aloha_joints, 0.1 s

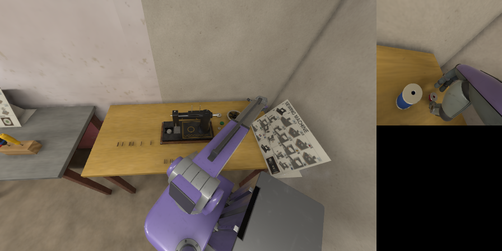R joints 95 77 286 -7 -38 11, -29 -863 828, -1 -3 -100, -21 -98 3, 31, tips 15 24 122, 24 70 123, 6 70 123, -8 31 78, -18 32 70. Torso joints 697. Base. Head -55 53. Camera -4 107 1669, 34 -49 -80, -82 -57 0
[1.661, 1.344, 0.286, -0.129, -0.670, 0.198, 0.33, 0.015, 0.024, 0.122, 0.024, 0.070, 0.123, 0.006, 0.070, 0.123, -0.008, 0.031, 0.078, -0.018, 0.032, 0.070, 0.697, 0.000, 0.000, 0.000, -0.963, 0.926]

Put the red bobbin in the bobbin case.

[1.662, 1.329, 0.288, -0.131, -0.655, 0.200, 0.34, 0.015, 0.024, 0.122, 0.024, 0.070, 0.123, 0.005, 0.071, 0.123, -0.008, 0.031, 0.077, -0.018, 0.032, 0.070, 0.697, 0.000, 0.000, 0.000, -0.963, 0.926]
